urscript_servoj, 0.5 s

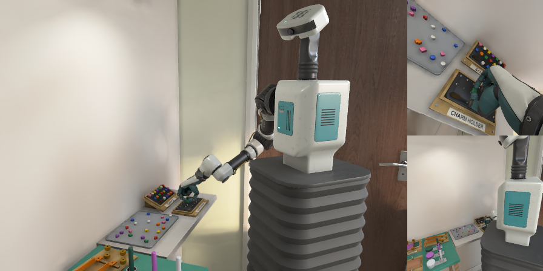R joints -39 44 113 -7 -53 79, 271 -452 857, 4 -3 -100, 76 -65 5, 2, tips 18 33 106, 18 57 108, 6 44 69, -10 41 62, -22 40 56. Torso joints 453. Base. Camera 695 865 1445, -35 -92 -19, -93 36 0
servoj([-0.6877, 0.7701, 1.9761, -0.1240, -0.9282, 1.3787])
rq_move(250)
set_thumb([0.018, 0.033, 0.106])
set_index([0.018, 0.057, 0.108])
set_middle([0.006, 0.044, 0.069])
set_ring([-0.010, 0.041, 0.062])
set_little([-0.022, 0.040, 0.056])
set_torso([0.453])
set_base([0.000, 0.000, 0.0000])

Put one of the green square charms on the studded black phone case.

servoj([-0.6865, 0.7627, 1.9747, -0.1257, -0.9354, 1.3850])
rq_move(255)
set_thumb([0.018, 0.034, 0.105])
set_index([0.019, 0.055, 0.107])
set_little([-0.021, 0.039, 0.056])
set_base([0.000, 0.000, -0.0001])
